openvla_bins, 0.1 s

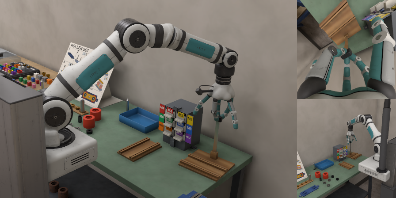R 284 73 1545, -5 92 39, 62 -28 74, 10, tips 0 -12 146, 92 -30 144, 7 12 145, -6 11 145, -92 -30 144. Base. Camera 852, 4 -92 -38

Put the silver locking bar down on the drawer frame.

128 120 125 128 128 128 13 128 128 128 128 128 128 128 128 128 127 128 128 129 128 128 128 128 128
